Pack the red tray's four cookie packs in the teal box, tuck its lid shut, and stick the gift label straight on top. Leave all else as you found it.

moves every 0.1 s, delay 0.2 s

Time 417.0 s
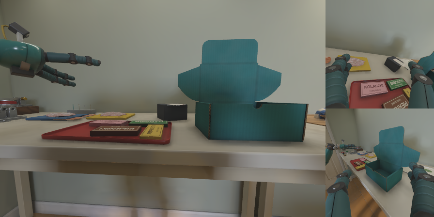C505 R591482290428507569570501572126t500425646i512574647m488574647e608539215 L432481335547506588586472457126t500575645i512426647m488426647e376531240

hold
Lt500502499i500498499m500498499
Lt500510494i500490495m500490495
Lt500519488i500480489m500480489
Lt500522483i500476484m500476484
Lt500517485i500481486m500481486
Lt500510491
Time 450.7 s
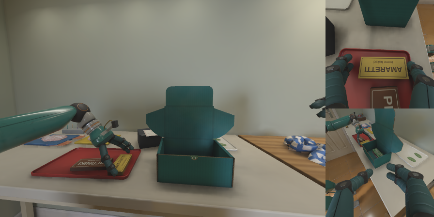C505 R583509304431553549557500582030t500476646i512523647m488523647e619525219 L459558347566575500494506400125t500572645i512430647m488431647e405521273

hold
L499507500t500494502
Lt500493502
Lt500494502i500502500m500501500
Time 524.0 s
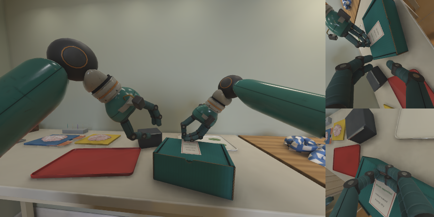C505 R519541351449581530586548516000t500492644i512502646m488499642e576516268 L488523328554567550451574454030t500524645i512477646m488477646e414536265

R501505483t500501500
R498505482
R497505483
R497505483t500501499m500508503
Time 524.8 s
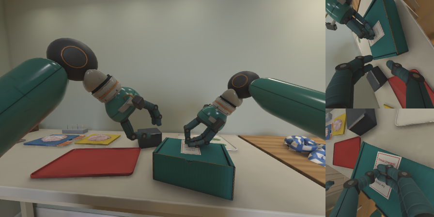C505 R518541339449581530586548516000t500492644i512502646m488501642e582523261 L488523328554567550451574454030t500524645i512477646m488477646e413536265

R497505483t500501500
R498505485
R499504490
hold
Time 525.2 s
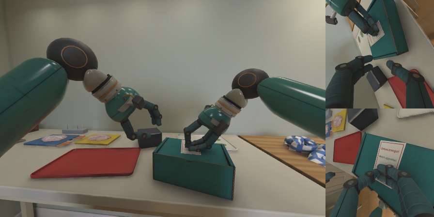C505 R517541332449581530586548516000t500492644i512502646m488501642e584526258 L488523328554567550451574454030t500524645i512477646m488477646e413536265

hold
hold
R501491499t500498500i500501500m500509504
R503480497t500489501i500511501m500518504
R511469494500500500500t500479502i500522501m500523503
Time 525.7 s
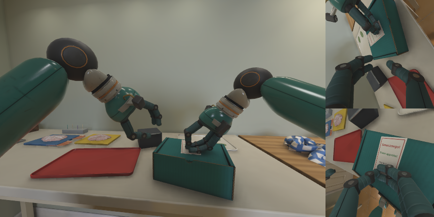C505 R517541330449581530586548516000t500493644i512502646m488501642e584527257 L488523328554567550451574454030t500524645i512477646m488477646e413536265

R520464489t500478501i500523501m500521501
R524463487t500486500i500516500m500513500
R525465487t500494500
R520472489t500499500
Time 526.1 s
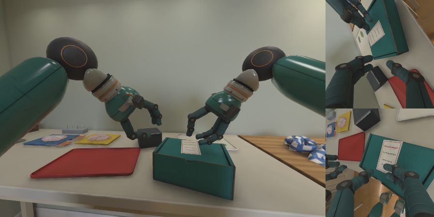C505 R522529328449581530586548516030t500474646i512520647m488524647e588522259 L488523328554567550451574454030t500524645i512477646m488477646e413536265

R514480492t500501500m500500499
R507490496m500499500
hold
Rt500501500
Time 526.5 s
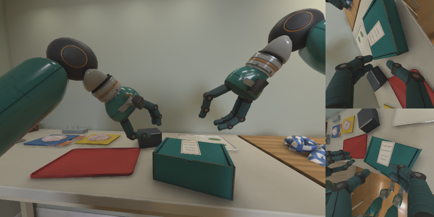C505 R531516323449581530586548516042t500469646i512527647m488529646e594517259 L488523328554567550451574454030t500524645i512477646m488477646e413536265

hold
Rt500501500m500499500
hold
hold
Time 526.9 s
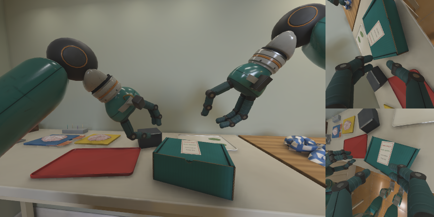C505 R531516323449581530586548516041t500470646i512528647m488529647e594517259 L488523328554567550451574454030t500524645i512477646m488477646e413536265

hold
hold
hold
hold
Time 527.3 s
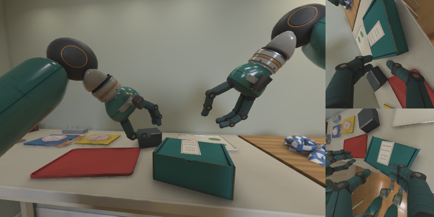C505 R531516323449581530586548516040t500471646i512528647m488528647e594517259 L488523328554567550451574454030t500524645i512477646m488477646e413536265

done
